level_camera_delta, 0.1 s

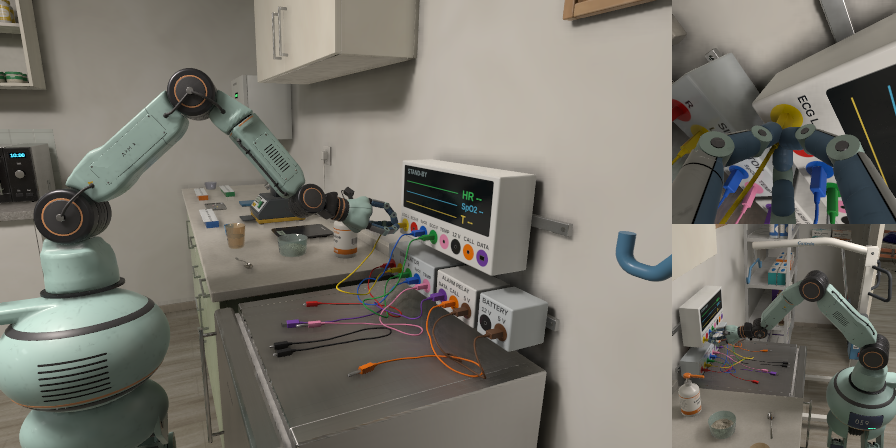R 152 269 1084, 89 30 35, 46 -48 -75, 1, tips 0 -10 146, 3 2 143, -11 5 146. Base. Camera 483, 0 24 97, 100 0 0

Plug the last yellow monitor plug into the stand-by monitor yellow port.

R509502504500500500499t500506497i498498500m508497496 B500500500
